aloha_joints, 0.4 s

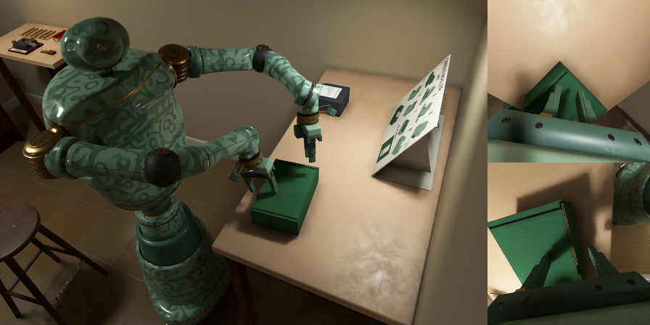R joints 95 -15 -113 74 -118 78 -29, 431 138 77, 21 3 -98, -96 -17 -21, 72. L joints 71 55 -68 94 110 -92 107, 524 290 135, 17 -23 -96, 68 -68 28, 29. Torso joints 383. Base. Camera 911 -503 983, -47 55 -69, 83 55 -12
[1.244, 0.967, -1.191, 1.640, 1.911, -1.603, 1.871, 0.26, 1.659, -0.262, -1.977, 1.287, -2.063, 1.358, -0.513, 0.66, 0.383, 0.000, 0.000, 0.000]

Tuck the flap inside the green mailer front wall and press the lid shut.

[1.216, 1.153, -1.230, 1.833, 1.834, -1.537, 2.377, 0.26, 1.646, -0.267, -1.984, 1.269, -2.062, 1.352, -0.521, 0.66, 0.383, 0.000, 0.000, 0.000]
